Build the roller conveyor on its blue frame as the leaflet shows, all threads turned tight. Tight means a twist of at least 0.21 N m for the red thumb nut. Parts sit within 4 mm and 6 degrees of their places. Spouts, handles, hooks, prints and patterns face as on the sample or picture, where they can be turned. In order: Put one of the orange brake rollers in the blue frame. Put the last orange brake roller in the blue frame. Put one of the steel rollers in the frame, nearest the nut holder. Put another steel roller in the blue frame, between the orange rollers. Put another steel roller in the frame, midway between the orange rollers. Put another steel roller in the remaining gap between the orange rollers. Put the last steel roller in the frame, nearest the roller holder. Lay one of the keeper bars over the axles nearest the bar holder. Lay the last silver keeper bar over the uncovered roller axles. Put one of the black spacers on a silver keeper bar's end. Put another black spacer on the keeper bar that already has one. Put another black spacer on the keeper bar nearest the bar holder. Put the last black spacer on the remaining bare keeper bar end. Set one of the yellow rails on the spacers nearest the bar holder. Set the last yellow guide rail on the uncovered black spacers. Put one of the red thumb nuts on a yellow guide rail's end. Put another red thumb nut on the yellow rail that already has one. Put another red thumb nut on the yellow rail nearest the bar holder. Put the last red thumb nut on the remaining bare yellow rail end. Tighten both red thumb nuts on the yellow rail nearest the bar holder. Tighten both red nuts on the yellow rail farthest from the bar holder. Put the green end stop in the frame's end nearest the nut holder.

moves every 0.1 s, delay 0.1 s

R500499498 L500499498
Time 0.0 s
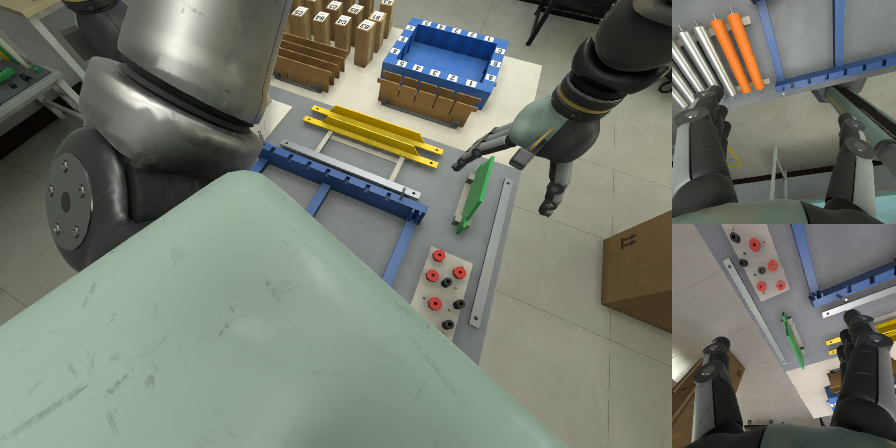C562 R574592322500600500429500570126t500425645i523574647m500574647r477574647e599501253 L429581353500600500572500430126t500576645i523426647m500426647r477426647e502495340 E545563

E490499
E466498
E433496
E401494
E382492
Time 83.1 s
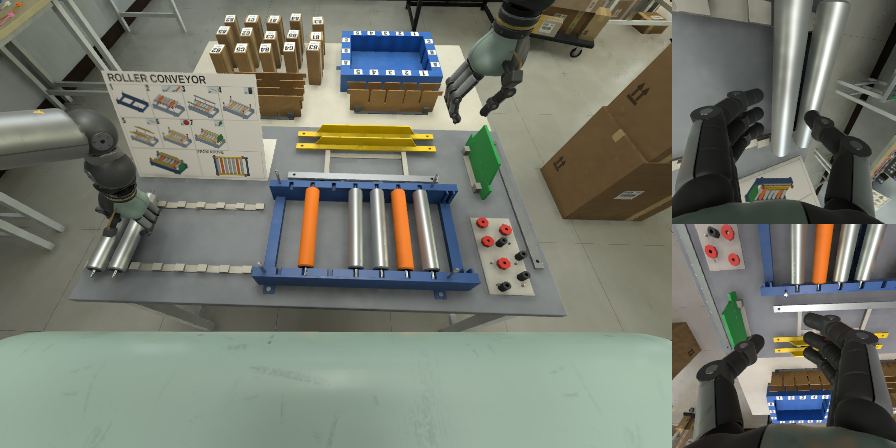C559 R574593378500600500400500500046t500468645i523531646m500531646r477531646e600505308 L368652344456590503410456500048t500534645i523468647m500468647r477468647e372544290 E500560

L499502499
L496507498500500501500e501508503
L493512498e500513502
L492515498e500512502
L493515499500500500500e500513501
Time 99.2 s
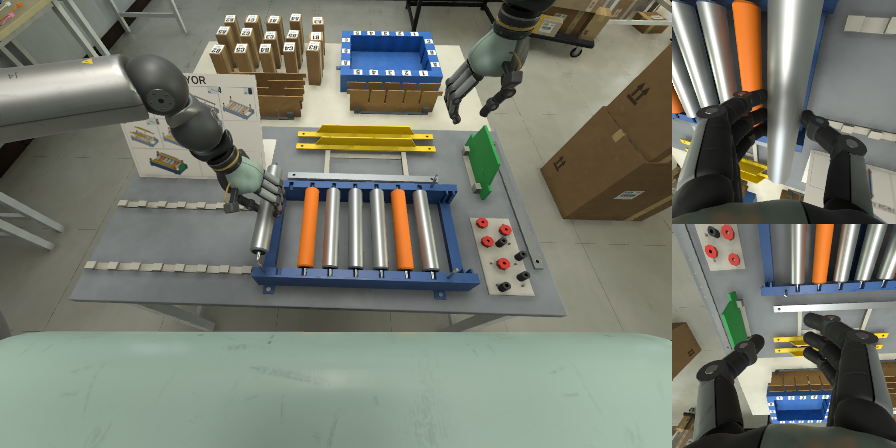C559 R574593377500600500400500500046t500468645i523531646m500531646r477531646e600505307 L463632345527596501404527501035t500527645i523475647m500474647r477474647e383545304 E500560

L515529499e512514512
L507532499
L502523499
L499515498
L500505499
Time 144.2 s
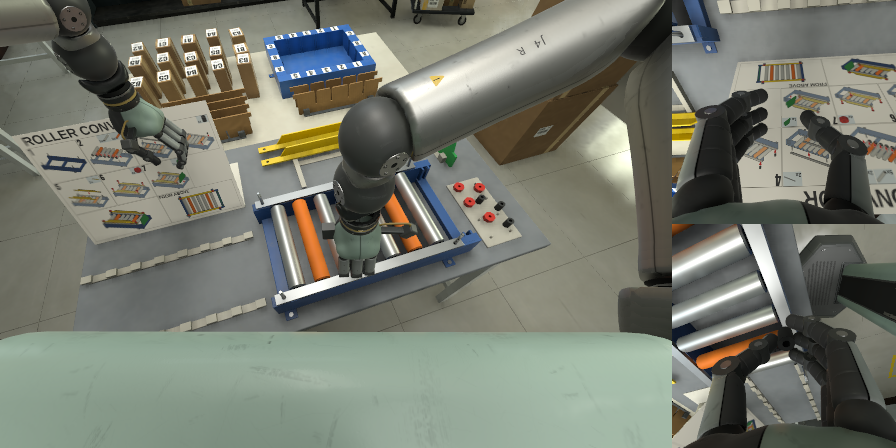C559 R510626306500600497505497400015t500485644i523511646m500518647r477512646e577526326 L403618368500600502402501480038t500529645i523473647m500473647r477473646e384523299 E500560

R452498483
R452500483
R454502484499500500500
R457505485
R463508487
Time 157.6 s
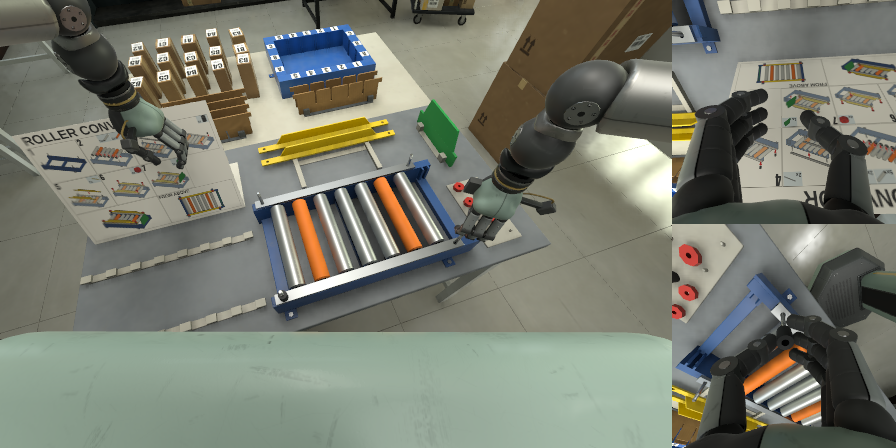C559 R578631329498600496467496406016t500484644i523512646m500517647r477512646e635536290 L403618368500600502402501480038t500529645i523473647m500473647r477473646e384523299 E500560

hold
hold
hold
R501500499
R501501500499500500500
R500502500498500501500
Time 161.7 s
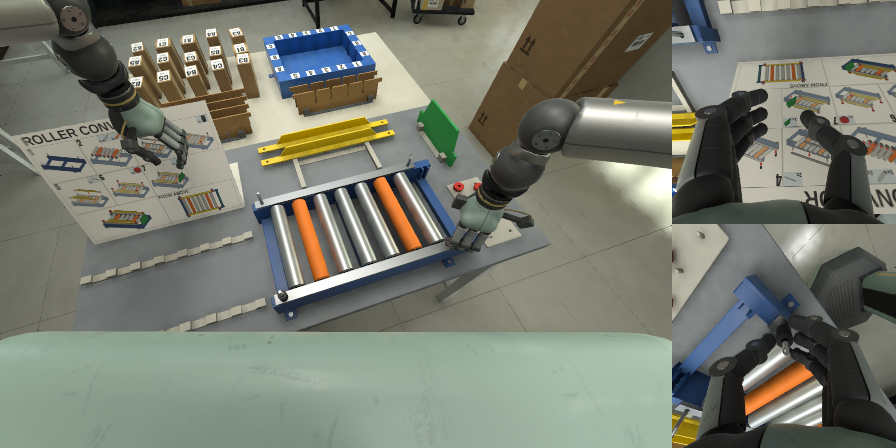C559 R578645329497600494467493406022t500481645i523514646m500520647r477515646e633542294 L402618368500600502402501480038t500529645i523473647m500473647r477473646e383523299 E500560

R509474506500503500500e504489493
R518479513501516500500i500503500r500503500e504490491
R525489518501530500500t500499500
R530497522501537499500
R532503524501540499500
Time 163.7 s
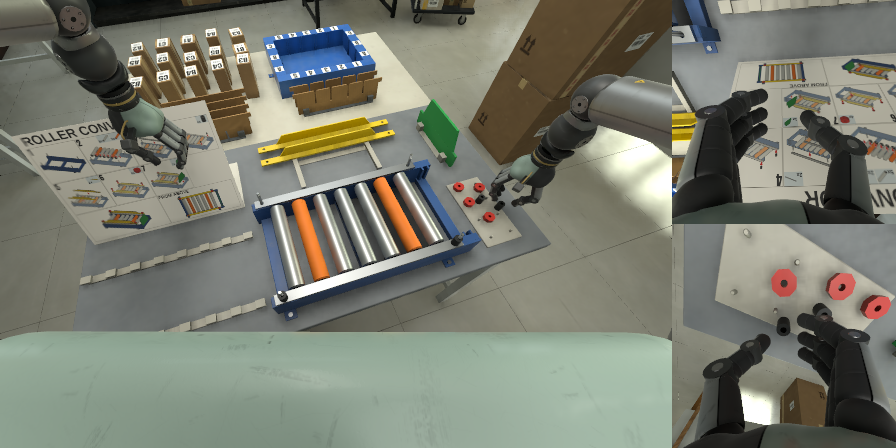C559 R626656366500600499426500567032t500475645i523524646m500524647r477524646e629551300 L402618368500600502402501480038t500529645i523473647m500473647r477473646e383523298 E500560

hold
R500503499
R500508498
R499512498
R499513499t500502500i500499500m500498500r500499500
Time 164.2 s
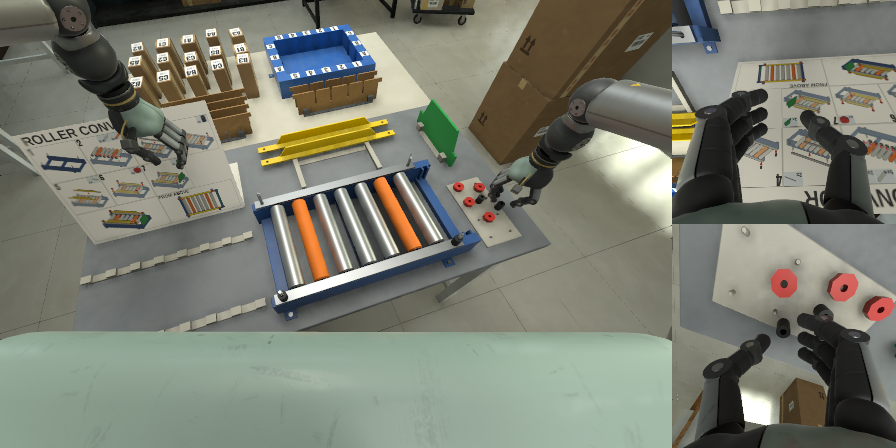C559 R626658366500600500426500567032t500475645i523524646m500524647r477524646e629552300 L402618368500600502402501480038t500529645i523473647m500473647r477473646e383523299 E500560

R500512499t500505500i500495500m500494500r500495500
R500509499t500508500i500492500m500491500r500492500
R500505499t500510500i500490500m500495500r500490500
R499502499t500505500i500495500m500494500r500495500
Rt500501500i500495500m500498500r500495500
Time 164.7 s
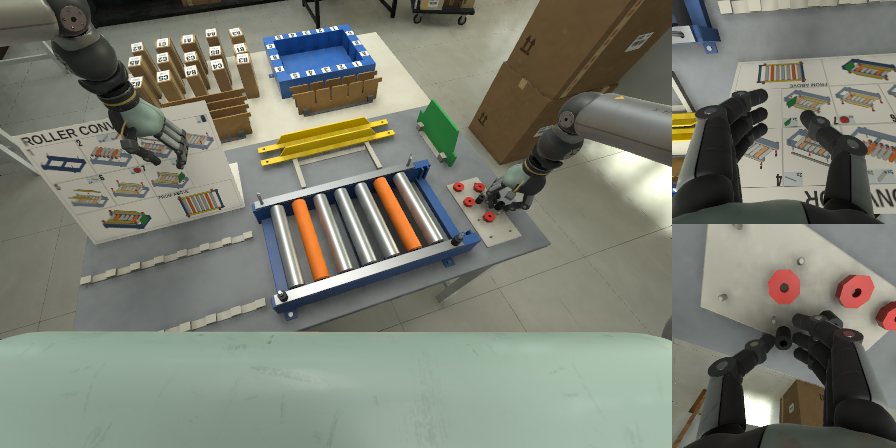C559 R626664366500600500426500567018t500481645i523517647m500517647r477517646e627555301 L402618368500600502402501480038t500529645i523473647m500473647r477473646e383523298 E500560

Rt500502499i500500499m500497499r500500499
Rt500505498i500499499m500496498r500499499
Rt500507497i500499499
R500498499m500495499r500499500
R500493499
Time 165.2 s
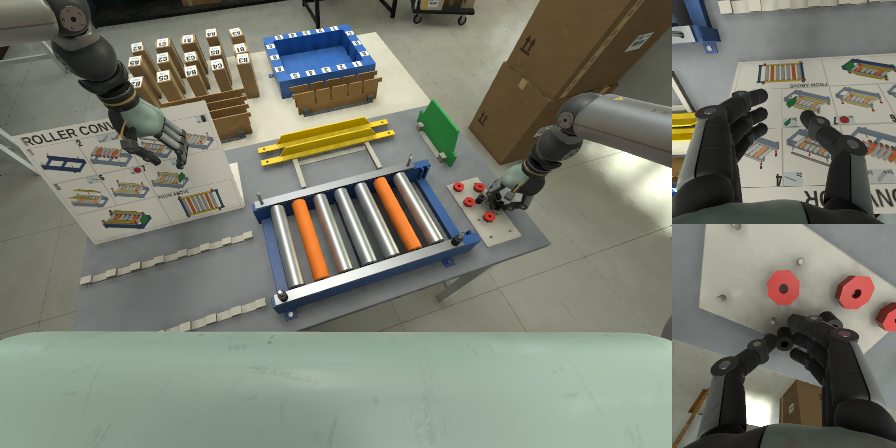C559 R626664366500600500426500567016t500484644i523513646m500517647r477513646e627555301 L402618368500600502402501480038t500529645i523473647m500473647r477473646e383523299 E500560

R500486499t500504499i500499500m500494498
R498479500m500493497
R493474501
R481473506
R469473510501500501500
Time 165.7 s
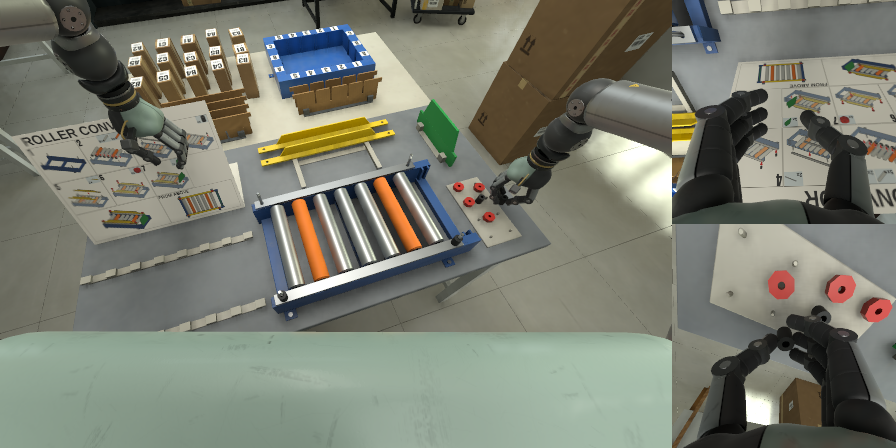C559 R625656367500600500426500567015t500485644i523512646m500517647r477513646e628552300 L402618368500600502402501480038t500529645i523473647m500473647r477473646e383523299 E500560

R460474514e485487515
R456476515
R454478516
R454480516
R454480516500500501500e474489521
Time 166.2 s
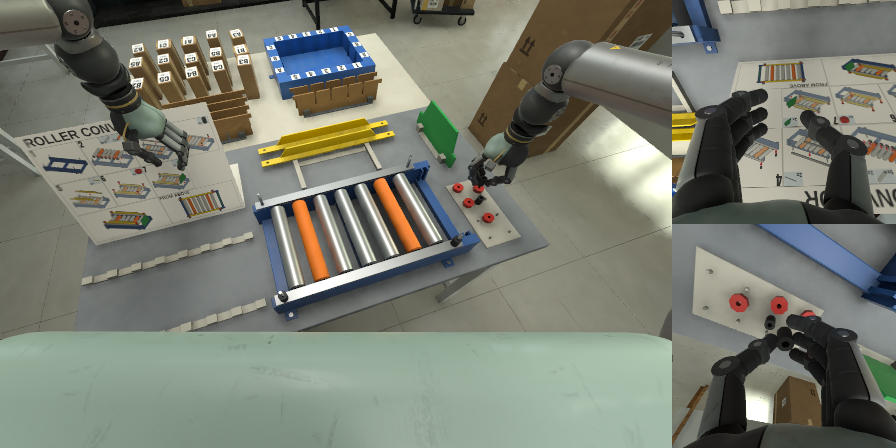C559 R604644375499600501426499567015t500484644i523512646m500517647r477513646e622547307 L402619368500600501402501480038t500529645i523473647m500473647r477473646e383524299 E500560

R454480516e469484522
R454481516501500501500e467488522
R454482516
R453485516e463492520
R455487516e459489519
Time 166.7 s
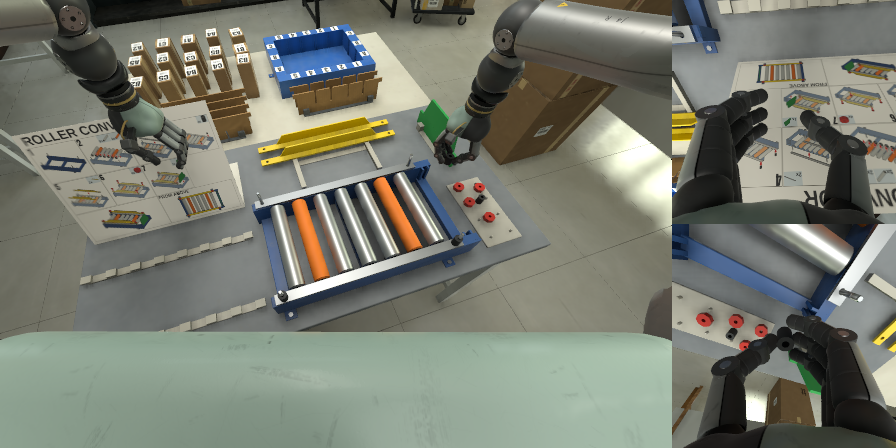C559 R578633384498600502426497567015t500484644i523512646m500517647r477513646e607539318 L402618368500600502402501480038t500529645i523473647m500473647r477473646e383523298 E500560

R459491515501500501500
R465496512
R479504506
R491507502
R499505500
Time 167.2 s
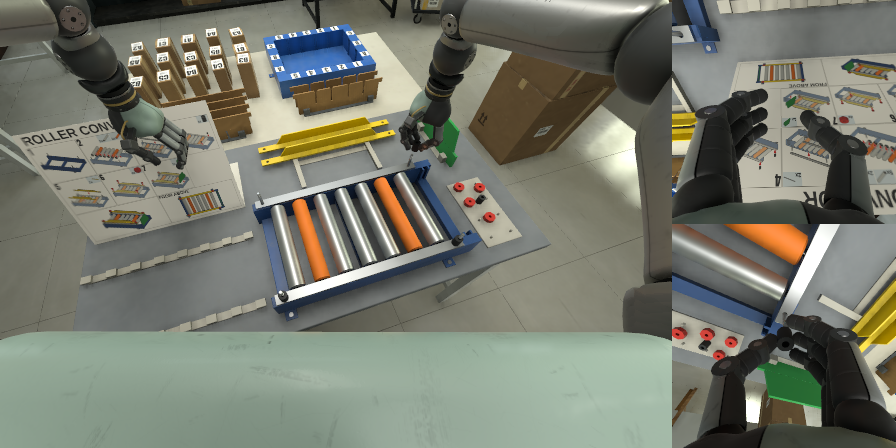C559 R558630392497600502426497567015t500484644i523512646m500517647r477513646e590538325 L403618368500600502402501480038t500529645i523473647m500473647r477473646e384523298 E500560

hold
hold
hold
hold
hold
hold
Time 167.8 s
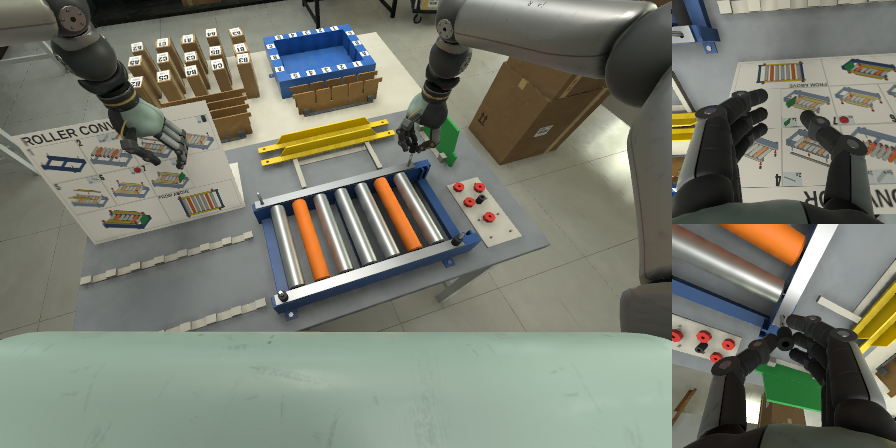C559 R557631392497600502426496567015t500484644i523512646m500517647r477513646e589538325 L403618368500600502402501480038t500529645i523473647m500473647r477473646e384523298 E500560

R502500498
hold
hold
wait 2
R501500498501500499500
R501501498502500499500
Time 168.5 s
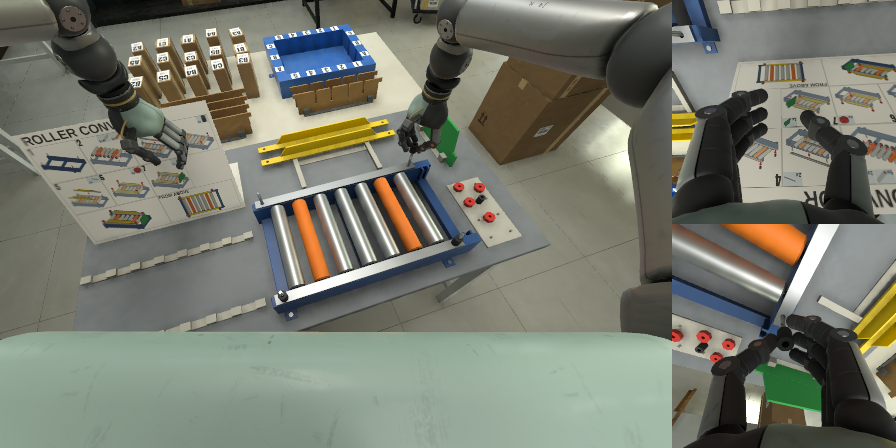C559 R558632392497600503426496567015t500484644i523512646m500517647r477513646e589539325 L403618368500600502402501480038t500529645i523473647m500473647r477473646e384523298 E500560

R501502498
R501503498501500500500
R501504498
R501505498
R501505499
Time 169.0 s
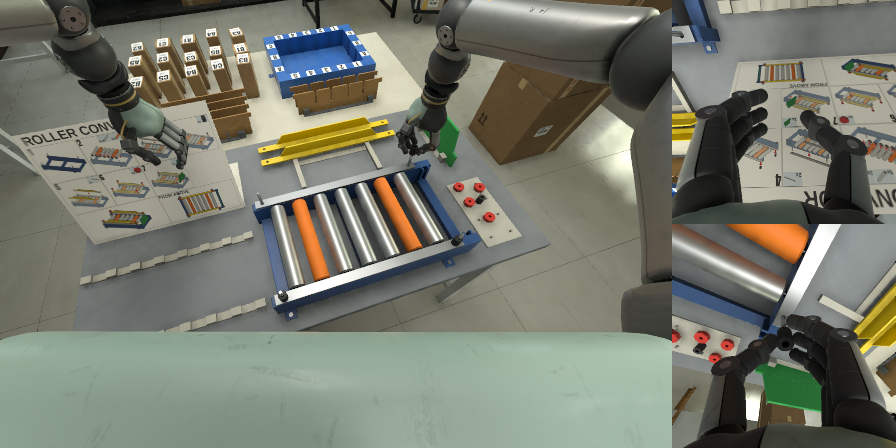C559 R558634392498600505426496567015t500484644i523512646m500517647r477513646e591539325 L403618368500600502402501480038t500529645i523473647m500473647r477473646e384523298 E500560

R501504499
R500505498
R500505498
R501505499
R501505499
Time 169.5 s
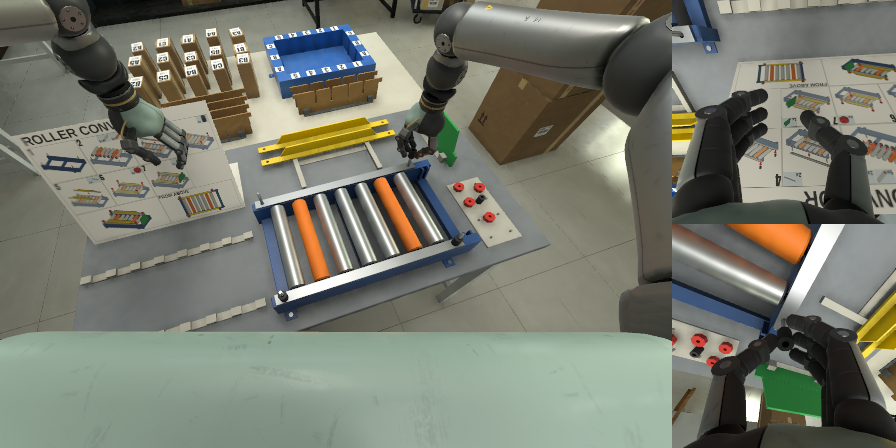C559 R558637392498600505426495567015t500484644i523512646m500517647r477513646e591541325 L403618368500600502402501480038t500529645i523473647m500473647r477473646e384523298 E500560

R501505498
R500504498
R500505499
R501505499
R501505498
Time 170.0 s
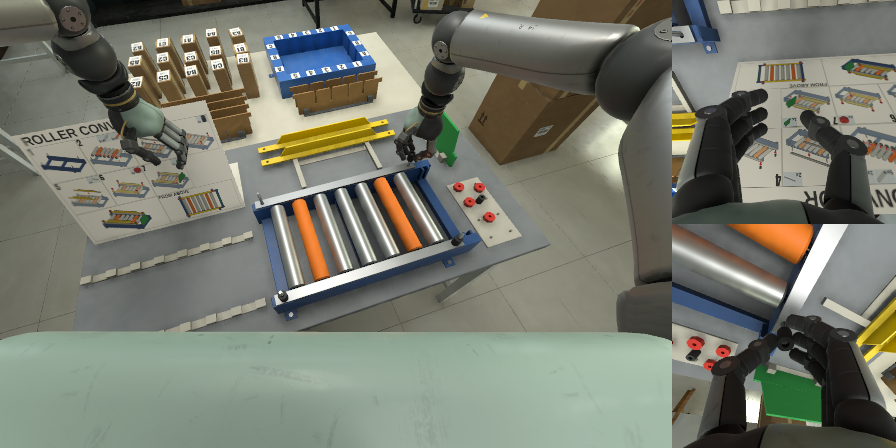C559 R558640392498600505426496567015t500484644i523512646m500517647r477513646e590543326 L403618368500600502402501480038t500529645i523473647m500473647r477473646e384523298 E500560

R501505498
R500505499
R500504499
R501504499
R501505499
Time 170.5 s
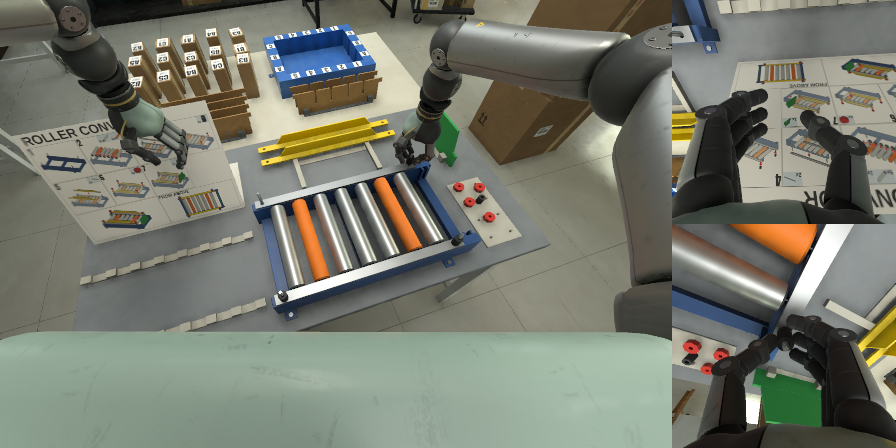C559 R558643392498600505426496567015t500484644i523512646m500517647r477513646e590545326 L403618368500600502402501480038t500529645i523473647m500473647r477473646e384523298 E500560

R501505498
R501505498
R501505498t500503499m500492497
R500503499
hold
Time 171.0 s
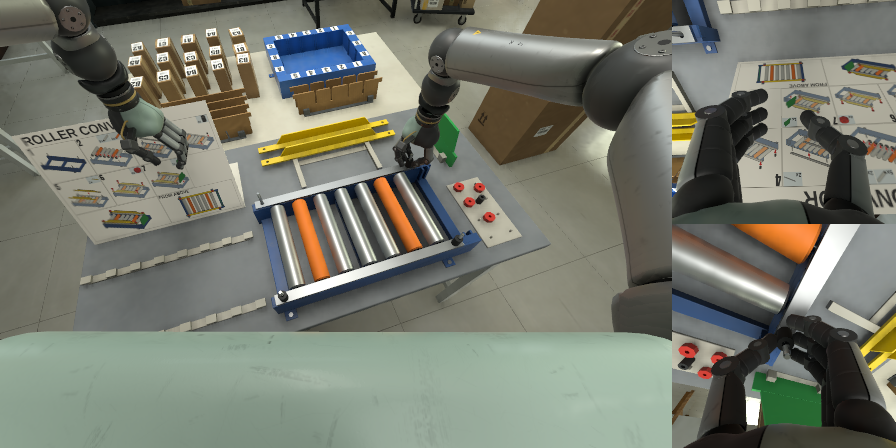C559 R558646392498600505426496567015t500484644i523512646m500517647r477513646e590547326 L403618368500600502402501480038t500529645i523473647m500473647r477473646e384523298 E500560

hold
hold
Rt500502500m500496499
R501500498t500501500m500499500
Rt500499500i500501500m500501500r500501500
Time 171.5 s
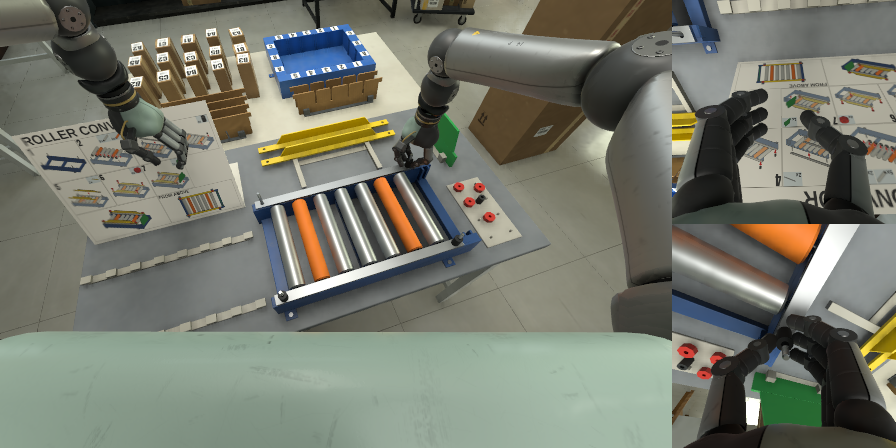C559 R558646392498600505426496567016t500484645i523512646m500517647r477513646e589547326 L403618368500600502402501480038t500529645i523473647m500473647r477473646e384523298 E500560

R501499499
R501498499t500499500i500502500m500501500r500502500
R500496499t500499500i500502500m500501500r500502500
R500491499t500496500i500505500m500504500r500505500
R501484498t500493500i500509501m500507500r500508501e498489500
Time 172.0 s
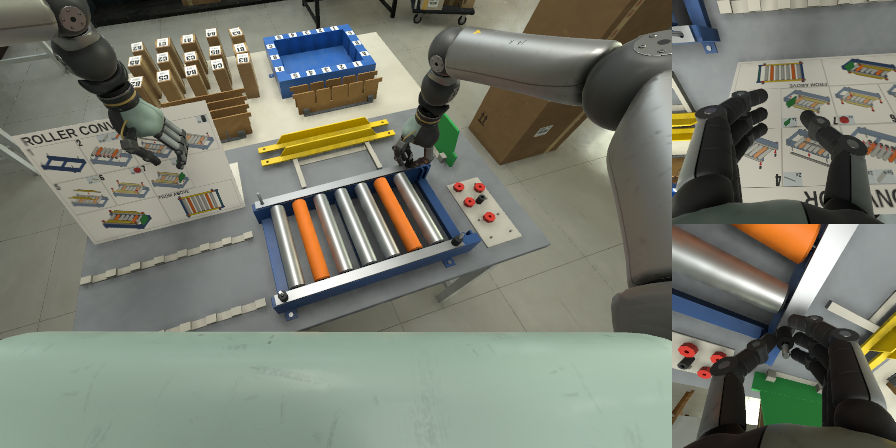C559 R558645392498600505426496567019t500482645i523514646m500519647r477515646e590547326 L403618368500600502402501480038t500529645i523473647m500473647r477473646e384523298 E500560

R501474498t500493500i500509501m500505500r500508501
R501465499
R501470498r500503500
R500480498
R500491499i500501500r500501500
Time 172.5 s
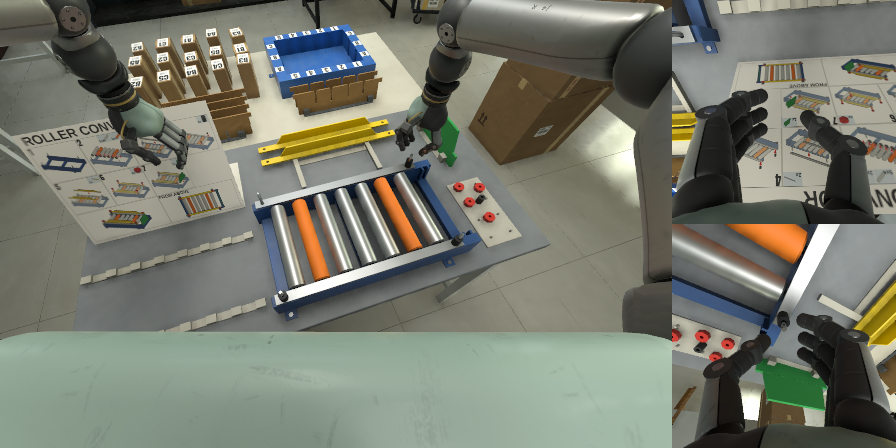C559 R558631392498600505426495567032t500475645i523523646m500524647r477523647e591538325 L403618368500600502402501480038t500529645i523473647m500473647r477473646e384523298 E500560

R501497499
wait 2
Rt500499500i500501500r500501500
Rt500492503i500511502m500507502r500511502
Rt500478505i500537503m500523504r500538503
Rt500461502i500556496m500537502r500556496
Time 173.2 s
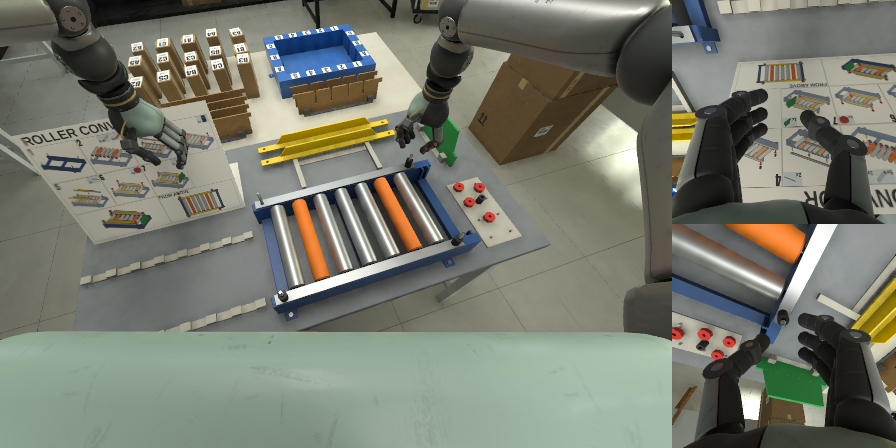C559 R558630392498600505426495567035t500473646i523526647m500526647r477526647e591537325 L403618368500600502402501480038t500529645i523473647m500473647r477473646e384523298 E500560

Rt500458497i500557486m500537498r500557486
Rt500469496i500542481m500528496r500542481
Rt500483496
Rt500492498i500512490m500507498r500512490
Ri500506495r500506495
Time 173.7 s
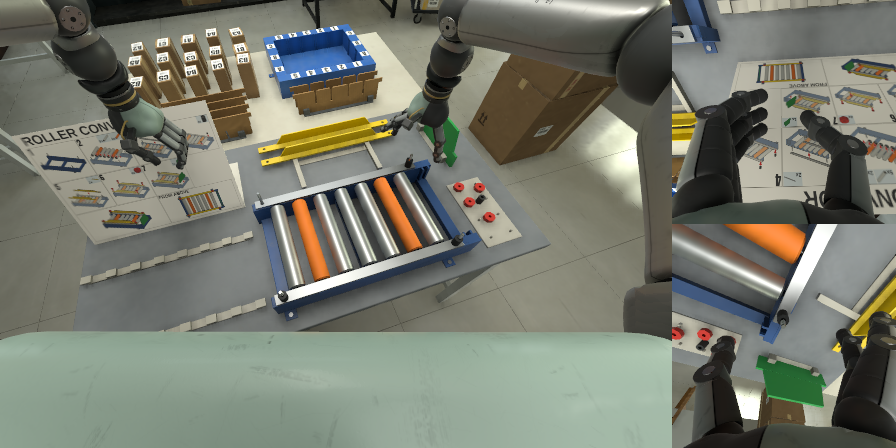C559 R558630392498600505426495567126t500428646i523597634m500571648r477597634e591537325 L403618368500600502402501480038t500529645i523473647m500473647r477473646e384523298 E500560

R502500498t500500499m500500499
R506501497500498500500t500504500m500495500
R512503495500494500500t500508499m500492500
R520505492500484500500t500509499m500490500
R525507490500472500500t500510499m500490499
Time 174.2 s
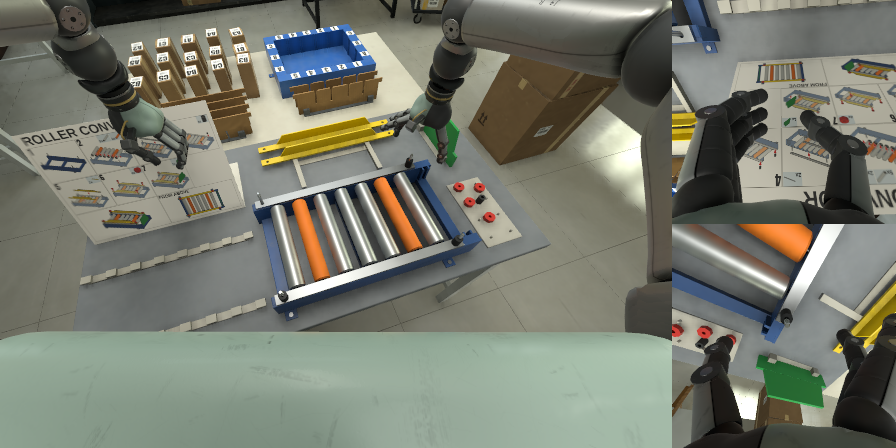C559 R560631391498600504423496564121t500430646i523603629m500568647r477603629e593537324 L403618368500600502402501480038t500529645i523473647m500473647r477473646e384523298 E500560

R526507490500463500500t500509500m500490500
R525507490500457499500t500507500m500490500e508492495
R524507491500455499500t500506500m500490500e507496496
R523506491500456499500t500506500m500489500e509503496
R523508491500455499500t500507500m500489500e510508496
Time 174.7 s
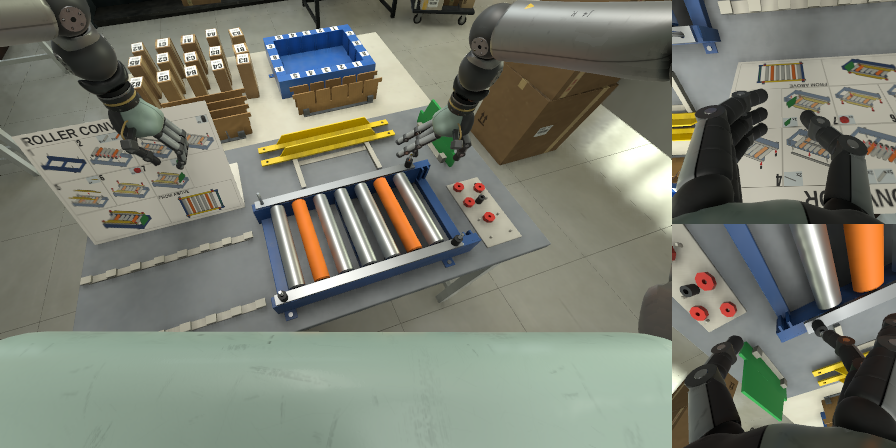C559 R573635387497600502400497499093t500442645i523603629m500552647r477603629e601535320 L402618368500600502402501480038t500529645i523473647m500473647r477473646e383523298 E500560

R523507491500456499500t500508500m500488500e510509496
R523506491500458499500t500509500m500488500e509506496
R523506491500460499500t500509500m500488500e508505496
R526508490500460499500t500509500m500489500e511506494
R530510488500460499500t500509500m500489500e514508492
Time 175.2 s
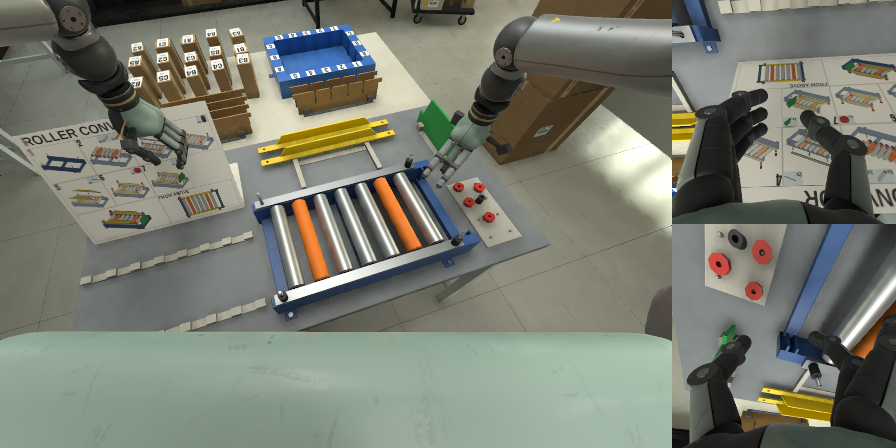C559 R586639382497600500432498427065t500452645i523603629m500535647r477603629e608538316 L402618368500600502402501480038t500529645i523473647m500473647r477473646e383523298 E500560

R530510488500459500500t500508500m500495500e512508493
R529511489501457500500t500509500m500496500e511507493
R527510490501456499500t500510500e511509493
R525510490501455499500t500511500e509510494
R521510491501455500500t500502499m500496499e510509493
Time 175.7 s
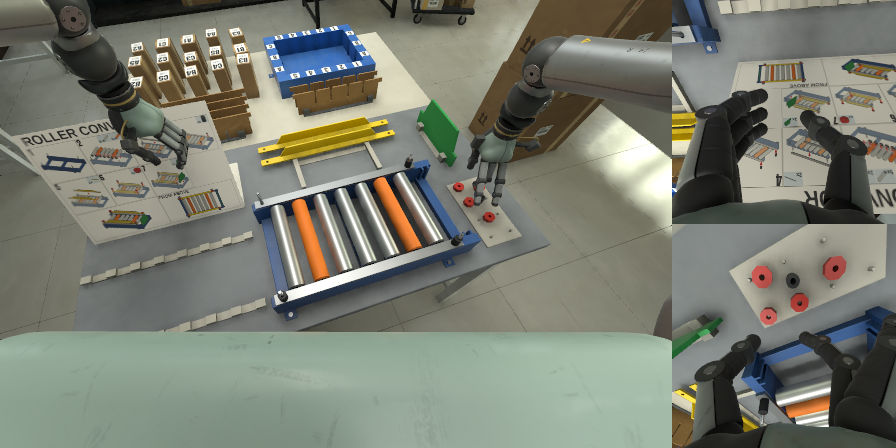C559 R602645377499600499505499400043t500464646i523603629m500525647r477603629e616542311 L402618368500600502402501480038t500529645i523473647m500473647r477473646e383523298 E500560

R519510492501455500500t500505499i500496503m500491498r500497503e507510495
R518512493501462500500i500499500m500501500r500499500e506510496
R516514493501470500500t500502499i500501499m500501500e504510497
R510514495501483499500t500505499i500500501m500497499r500499500e501512499
R505512497t500503500i500502499m500502500r500502498e500512501
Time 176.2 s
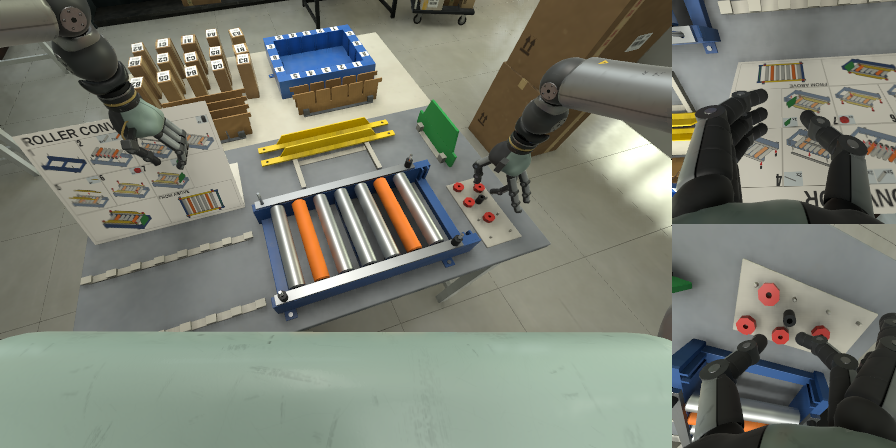C559 R612652373499600499571500430033t500471645i523601630m500522646r477600632e621546307 L402618368500600502402501480038t500529645i523473647m500473647r477473646e383523299 E500560

R502507498500500500500m500503501r500502498e498510502
Rr500502498e498505503
hold
hold
hold
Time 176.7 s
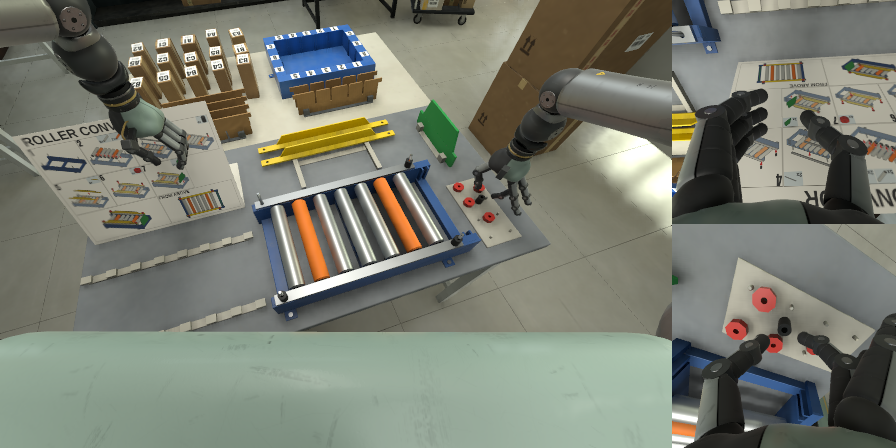C559 R614656372500600500574500433032t500474645i523603629m500524647r477595635e622550307 L402618368500600502402501480038t500529645i523473647m500473647r477473646e383523299 E500560

hold
R499499499
R498499499
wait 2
R500499499
hold
R500501499
R500506499
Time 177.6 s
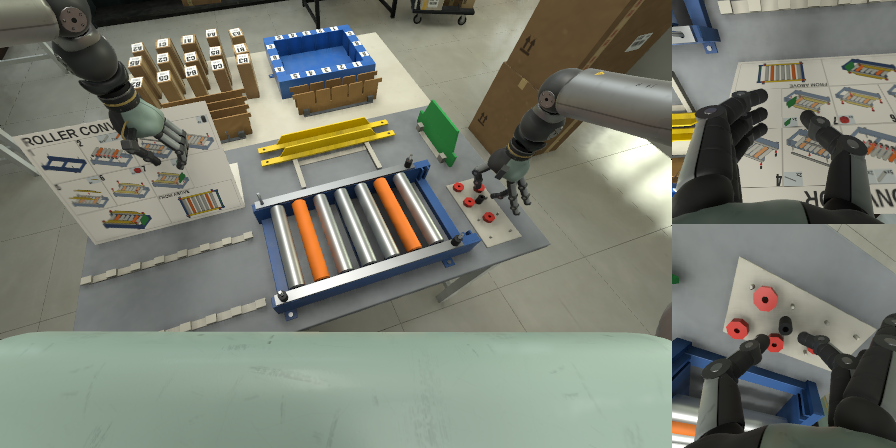C559 R613656373500600500574500433032t500474645i523603629m500524647r477595635e622550307 L402618368500600502402501480038t500529645i523473647m500473647r477473646e383524299 E500560

R501510498
R501514498
R500514499t500503500m500496500r500507494
R499511499t500504500m500495500
R500507499t500504500m500495500
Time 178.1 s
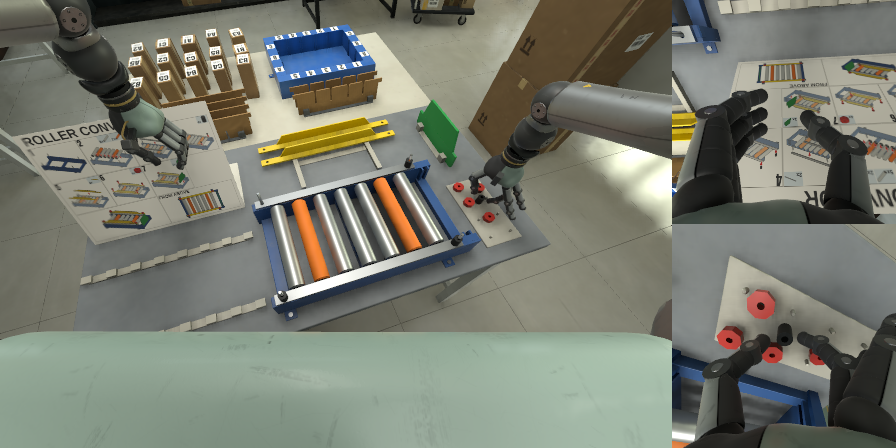C559 R613663372500600499574500433029t500475645i523603629m500522647r477597634e621553308 L402618368500600502402501480038t500529645i523473647m500473647r477473646e383524299 E500560

R500503499t500504500m500495500
Rt500504500m500495500
Rt500504501m500495500
Rt500504501m500495500
Rt500499500m500499500
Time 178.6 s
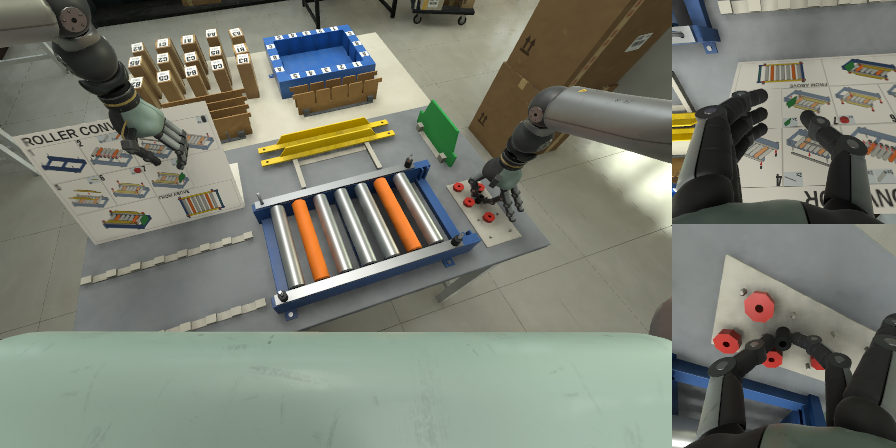C559 R614664372500600500574500433017t500481645i523603629m500515647r477600632e620554308 L402618368500600502402501480038t500529645i523473647m500473647r477473646e383524299 E500560

Rt500503499i500499501m500494498r500502498
R500497499t500506497i500495504m500489495r500498501 L500497499
R500492499i500492507m500490496r500495504 L500493499
R499482499t500508498r500494505 L500491499
R498470499t500507498i500494505m500491497r500495503 L500490498
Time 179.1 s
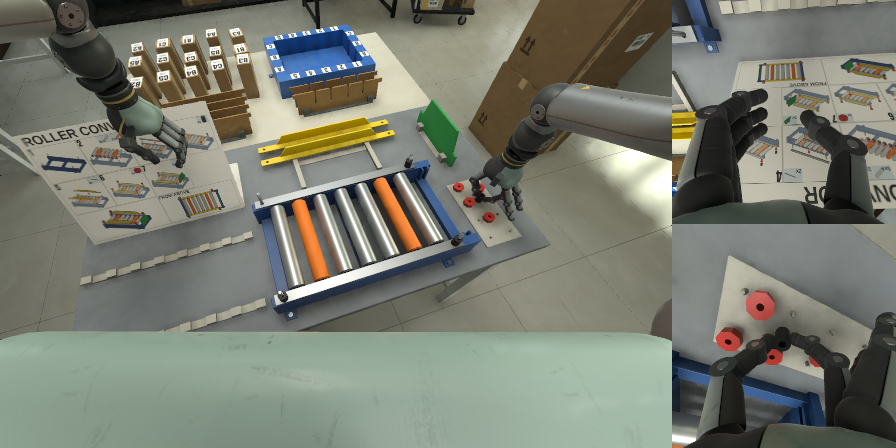C559 R613662372500600500574500433015t500481645i523598634m500513646r477594636e621554308 L402617368500600502402501480038t500529645i523473647m500473647r477473646e383523298 E500560

R494461499i500493505r500497502 L500492498
R488457499r500497502
R482457499i500496503r500495503 L500499499
R481462499i500496502
R485472499e495486503 L500499499
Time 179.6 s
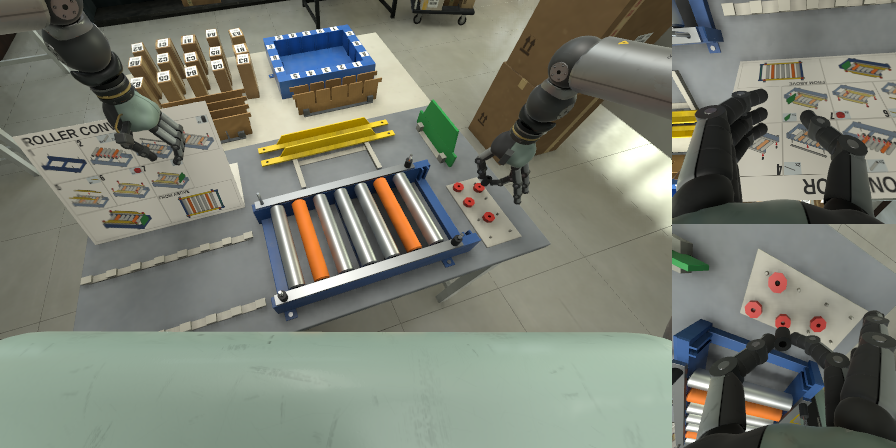C559 R607641373500600500574500433015t500482645i523590639m500514647r477587641e623544305 L402614368500600502402501480038t500529645i523473647m500473647r477473646e383522298 E500560

R489480500r500497502e495490503
R494490499i500496502r500497502e495493503
R498496499i500495503e496497503
Ri500494503r500499500
hold
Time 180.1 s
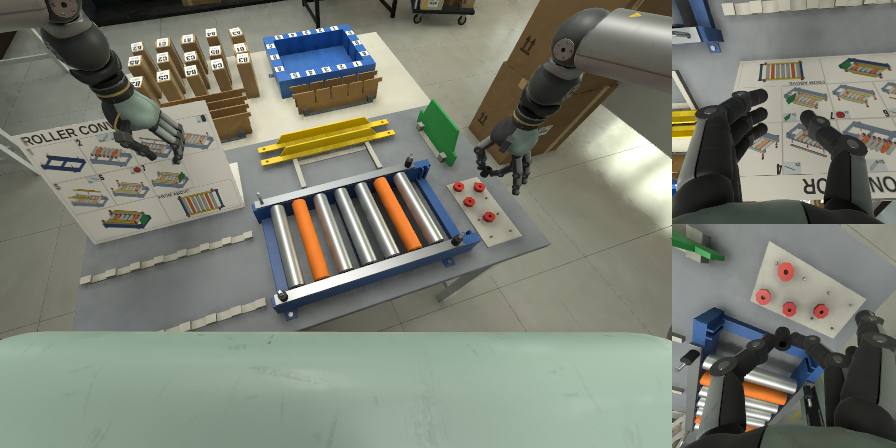C559 R603634373500600500574500433015t500482645i523583643m500514647r477583643e622538305 L403614368500600502402501480038t500529645i523473647m500473647r477473646e384522298 E500560

hold
Ri500498501r500498501
hold
L498500498
hold
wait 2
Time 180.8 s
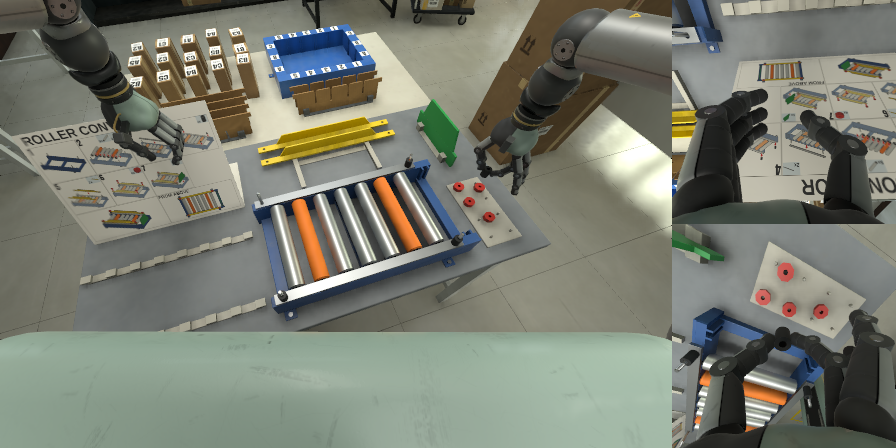C559 R603634373500600500574500433015t500482645i523579645m500514647r477581644e622538305 L402614368500600502402501480038t500529645i523473647m500473647r477473646e383522298 E500560

B502499504
B507495514
B514490527
L501500501500500501500 B521486541
B527482553
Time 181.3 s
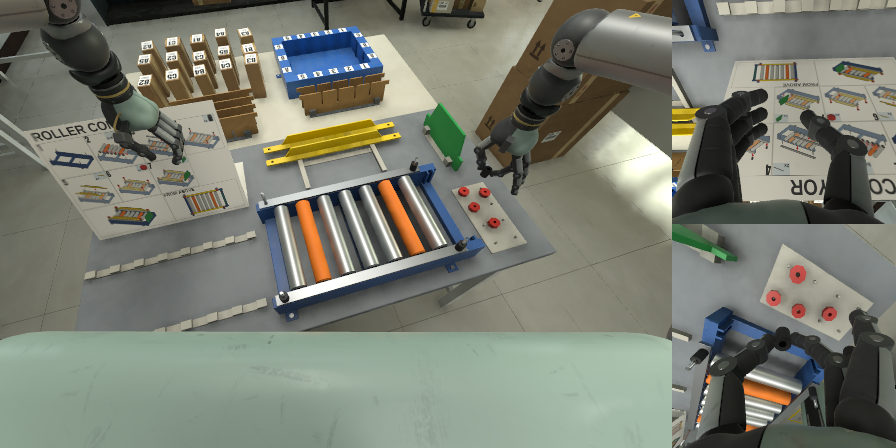C559 R604633373500600500574500433015t500482645i523579645m500514647r477581644e623538307 L402614369500600502402501480038t500529645i523473647m500473647r477473646e384522299 E500560

L500500501500500500500 B532479562
B535478568
B536477570
B536477571
R499498498 L500499498 B535478568
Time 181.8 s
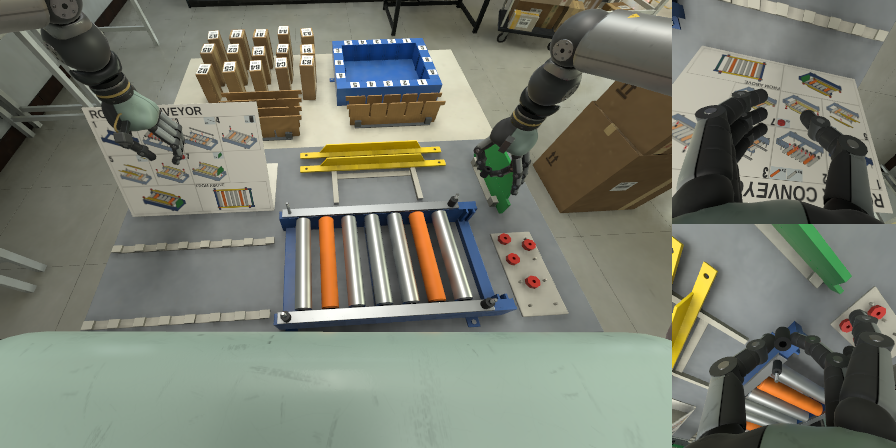C559 R603634373500600500574500433015t500482645i523579645m500514647r477581644e622538306 L402614368500600502402500480038t500529645i523473647m500473647r477473646e383522298 E500560

B532480562
B526483552
B520487541
B514491528
B507495514
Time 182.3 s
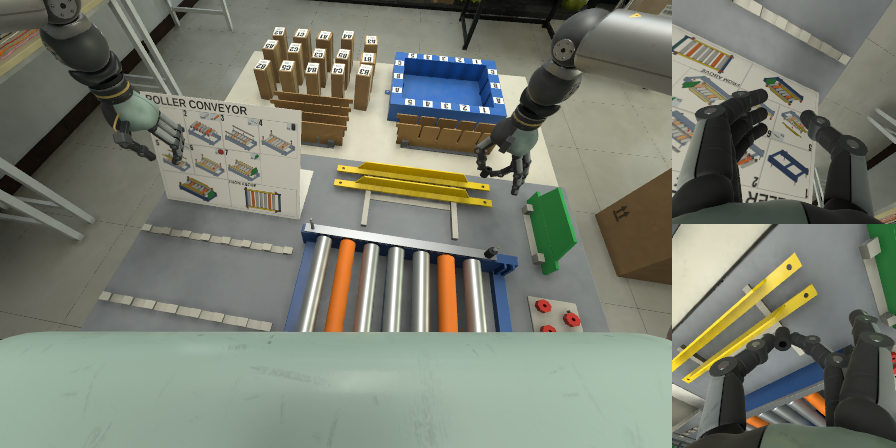C559 R603634372500600499574500433015t500482645i523578645m500514647r477581644e622538304 L402614368500600502402500480038t500529645i523473647m500473647r477473646e383522296 E500560

hold
hold
hold
hold
hold
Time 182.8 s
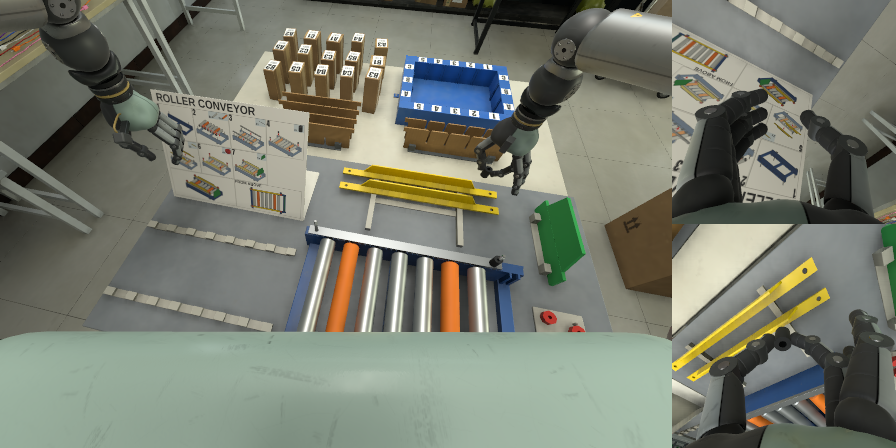C559 R603634373500600500574500433015t500482645i523578645m500514647r477581644e622538306 L402614368500600502402500480038t500529645i523473647m500473647r477473646e383522298 E500560

hold
hold
hold
R494498496
R485498494
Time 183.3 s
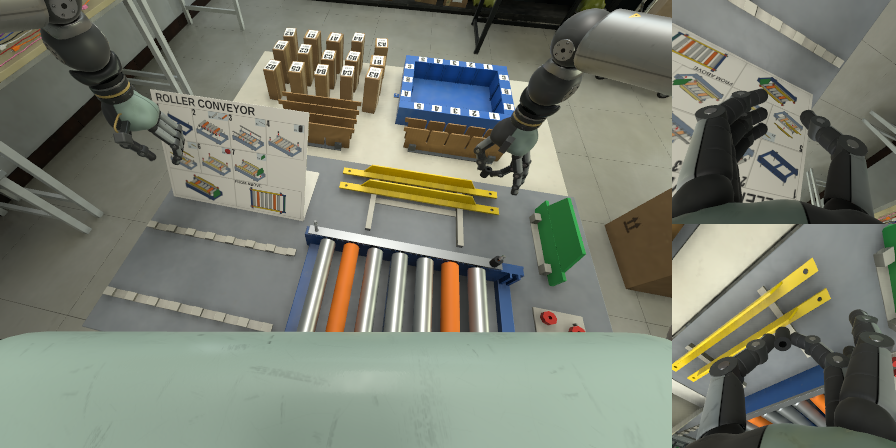C559 R603634373500600500574500433015t500482645i523578645m500514647r477581644e622538305 L402614368500600502402500480038t500529645i523473647m500473647r477473646e383522298 E500560

R473497491
R461496488
R454495485e488490509
R450495483e484486511
R449494483499500500500e483493513
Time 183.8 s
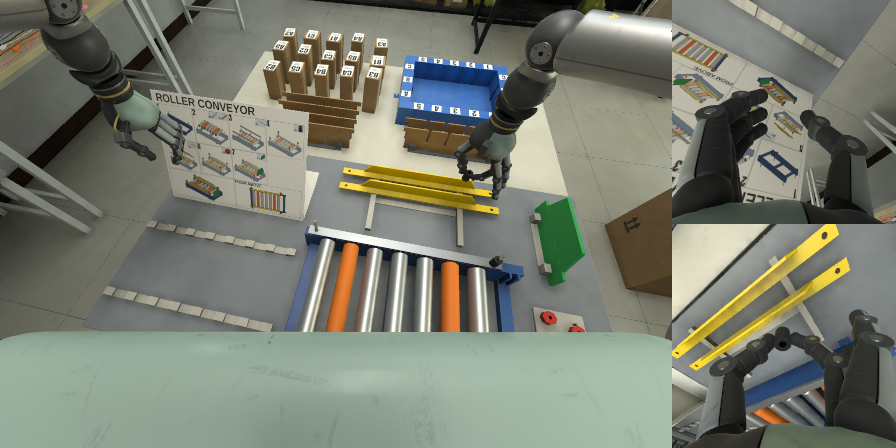C559 R587633368500600500574500433015t500482645i523578645m500514647r477581644e620536307 L402614368500600502402500480038t500529645i523473647m500473647r477473646e383522298 E500560

R449495482e480495515
R449495483e475489516
R450495483500500499500e472489517
R450495483e472494517
R450495483e470497517
